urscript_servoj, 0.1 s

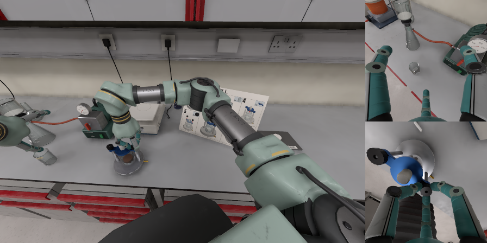R joints 95 9 -89 88 -123 112 -34, 492 23 133, 0 -1 -100, -23 -97 1, 19, tips 0 -17 146, 15 9 146, -15 9 145. L joints 93 60 -85 114 -164 91 -15, 626 355 240, 79 19 -58, 48 -78 41, 142, tips 0 82 147, 71 -41 147, -71 -41 147. Torso joints 404. Base. Head -24 40. Camera 105 -33 551, 70 -31 -65, -41 -91 0
servoj([1.6532, 0.1590, -1.5562, 1.5416, -2.1382, 1.9584, -0.5962]) # right
rq_move(220) # right
set_thumb([0.000, -0.017, 0.146]) # right
set_index([0.015, 0.009, 0.146]) # right
set_middle([-0.015, 0.009, 0.145]) # right
servoj([1.6225, 1.0426, -1.4756, 1.9948, -2.8609, 1.5906, -0.2674]) # left
rq_move(0) # left
set_thumb([0.000, 0.082, 0.147]) # left
set_index([0.071, -0.041, 0.147]) # left
set_middle([-0.071, -0.041, 0.147]) # left
set_torso([0.404])
set_base([0.000, 0.000, 0.0000])
set_head([-0.4187, 0.6973])

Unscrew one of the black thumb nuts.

servoj([1.7003, 0.1602, -1.6250, 1.5463, -2.0478, 1.8704, -1.2534]) # right
rq_move(247) # right
set_thumb([0.000, -0.006, 0.141]) # right
set_index([0.001, -0.001, 0.138]) # right
set_middle([-0.002, 0.002, 0.138]) # right
servoj([1.6206, 1.0430, -1.4760, 1.9957, -2.8623, 1.5893, -0.2658]) # left
set_base([0.000, 0.000, 0.0004])
